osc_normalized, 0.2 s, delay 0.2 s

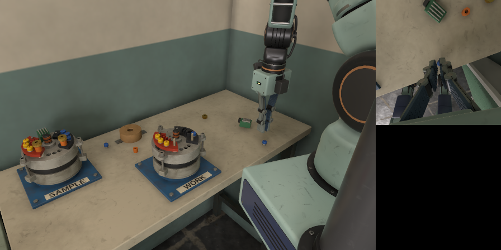R 431 -94 68, 0 0 -100, 25 -97 0, 8. Base. Camera -203 349 513, 82 -25 -52, -29 -96 0

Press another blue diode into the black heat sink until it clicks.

[-0.027, -0.007, -0.082, 0.000, 0.000, 0.000, 0.87, 0.000, 0.000, 0.000]
